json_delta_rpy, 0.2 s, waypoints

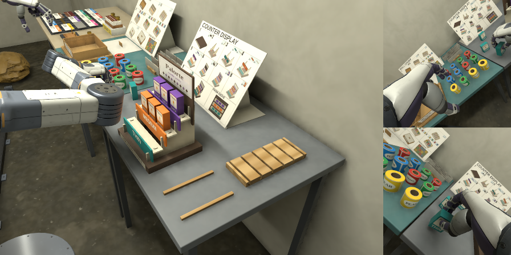R 558 81 92, 31 2 -95, 95 4 31, 20, tips 15 28 124, 23 64 126, 6 63 125, -10 41 57, -22 42 51. L 482 395 273, 16 -7 -98, -91 37 -18, 76, tips 15 -1 125, 24 -92 125, 6 -92 125, -10 -40 66, -21 -39 59. Base. Camera 91 -929 664, 55 59 -59, 73 -68 0

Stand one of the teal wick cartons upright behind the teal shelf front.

{"right": {"position": {"x": -1.2, "y": -5.7, "z": 2.0}, "grip": 0.06, "thumb": {"thumb_x": 1.2, "thumb_y": 10.7, "thumb_z": -2.8}, "index": {"index_x": -0.7, "index_y": -5.3, "index_z": -1.3}, "middle": {"middle_x": -0.2, "middle_y": -5.1, "middle_z": -1.8}, "ring": {"ring_x": 0.0, "ring_y": 2.0, "ring_z": -1.0}, "little": {"little_x": 0.3, "little_y": 0.1, "little_z": -0.5}}, "left": {"position": {"x": 0.1, "y": 0.0, "z": 0.0}, "thumb": {"thumb_x": 0.1, "thumb_y": -0.2, "thumb_z": -0.8}, "index": {"index_x": 0.0, "index_y": -0.2, "index_z": 0.0}, "middle": {"middle_x": 0.0, "middle_y": -0.2, "middle_z": 0.0}, "ring": {"ring_x": 0.0, "ring_y": 0.1, "ring_z": -0.2}, "little": {"little_x": 0.3, "little_y": 0.1, "little_z": -0.4}}, "base": {"forward": 0.0, "left": -0.1, "turn_left": 0.0}}
